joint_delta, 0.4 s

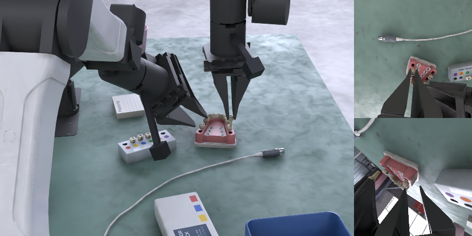R joints 74 35 96 2 121 -29, 305 173 892, 66 46 -59, -72 20 -66, 26. L joints 24 13 104 63 90 111, 356 126 923, 0 0 -100, -100 4 0, 8. Camera 195 -675 1359, 8 87 -48, 99 -11 -3

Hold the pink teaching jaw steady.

R498500499499503497494 L500507502492499504492
